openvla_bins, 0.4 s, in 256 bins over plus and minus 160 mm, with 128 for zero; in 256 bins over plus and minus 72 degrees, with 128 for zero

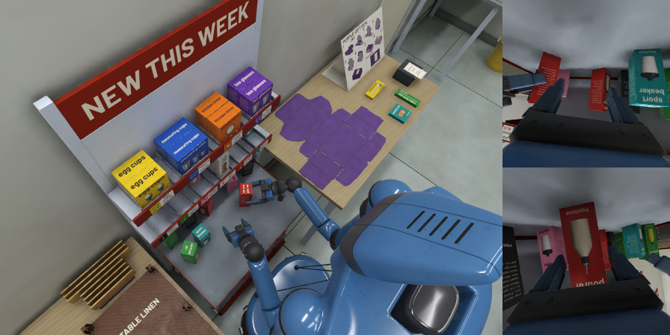R -13 129 1520, -93 23 30, 6 88 -48, 79. L -76 258 1402, -39 -27 88, -89 34 -29, 79. Base. Camera 2160, 7 -48 -87

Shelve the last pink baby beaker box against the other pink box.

112 132 133 128 128 128 213 128 128 128 128 128 128 213 128 128 128
